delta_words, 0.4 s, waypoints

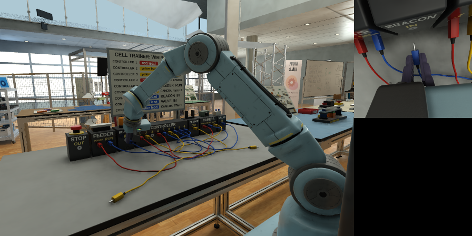R -204 229 811, -27 89 36, 81 0 59, 13. Base. Camera 293, 0 17 99, 100 1 0

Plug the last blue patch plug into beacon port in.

R left 6 down 2 away 8 tipaway 0 close 13 B500500500
